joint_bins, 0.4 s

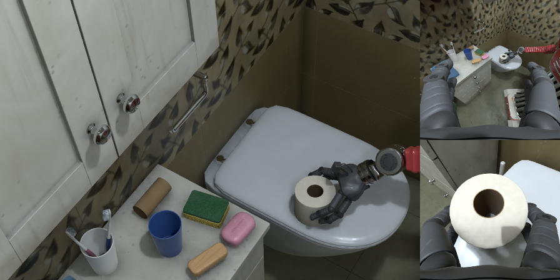R joints -30 13 31 99 72 -27 37, 295 -521 53, 77 -9 -63, -12 -99 0, 93, tips 18 -57 147, 18 53 147, -18 54 147, -18 -54 147. L joints 61 36 -18 114 -73 85 -117, 471 88 606, 0 -90 -43, -100 2 -5, 126, tips 18 74 147, 18 -74 147, -18 -74 147, -18 74 147. Torso joints 288. Camera 638 432 1614, -6 -61 -79, -98 18 -7

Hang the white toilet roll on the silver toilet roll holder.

123 120 145 173 72 98 184 155 128 128 128 128 128 128 128 128 128 128 128 128 128 128 128 128 128 128 128 255 128 128 128 128 128 128 128 128 128 128 128 128 128
